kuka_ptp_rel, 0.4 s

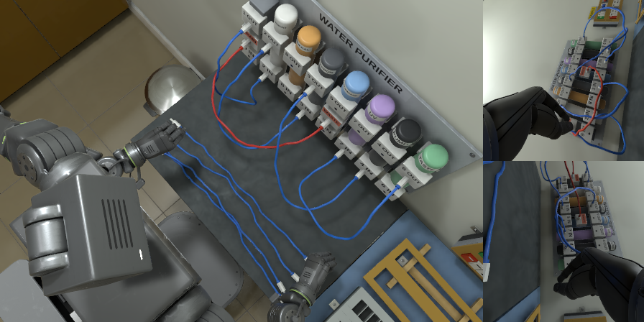R joints -40 37 -1 121 -44 -12 29, 378 -300 125, 69 -33 -65, 66 66 36, 0, tips 13 32 105, 14 47 105, 6 36 62, -8 34 55, -18 33 50. L joints -38 58 -36 138 -92 -53 78, 311 197 219, 84 18 -51, -52 53 -67, 0, tips 13 -32 104, 14 -47 105, 5 -37 62, -8 -34 55, -18 -33 50. Torso joints 876. Base. Camera 183 -177 1286, 17 19 -97, 74 -67 0

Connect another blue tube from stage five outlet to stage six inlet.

R: PTP_REL {A1 0.60, A2 -11.77, A3 -6.66, A4 3.05, A5 -6.29, A6 -18.89, A7 -6.78}
R: GRIP(0.4)
L: PTP_REL {A1 1.36, A2 -4.36, A3 0.06, A4 -5.97, A5 10.68, A6 -1.00, A7 -11.26}
L: SET_little({little_x -0.4, little_y 1.1, little_z 0.6})
